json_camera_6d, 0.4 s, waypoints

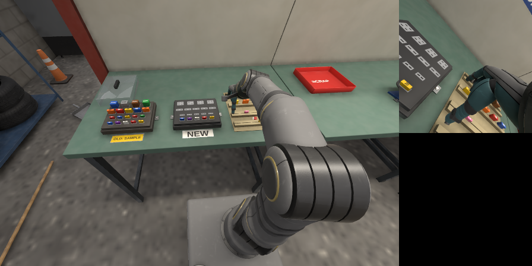R 134 -129 640, -1 54 84, -8 -84 54, 58, tips 12 -10 103, 13 85 105, 6 37 63. Base. Camera 505, 0 -62 -78
{"arm": {"position": [0.134, -0.129, 0.640], "rotation": [-0.997, 0.061, -0.052, -0.080, -0.840, 0.536], "gripper": 0.058, "thumb": [0.012, -0.010, 0.103], "index": [0.013, 0.085, 0.105], "middle": [0.006, 0.037, 0.063]}, "base": [0.000, 0.000, 0.000]}

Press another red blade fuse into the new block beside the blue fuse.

{"arm": {"position": [0.147, -0.128, 0.639], "rotation": [-0.993, -0.096, 0.074, 0.120, -0.832, 0.541], "gripper": 0.037, "thumb": [0.013, 0.007, 0.092], "index": [0.013, 0.074, 0.095], "middle": [0.006, 0.037, 0.063]}, "base": [0.000, 0.000, 0.000]}
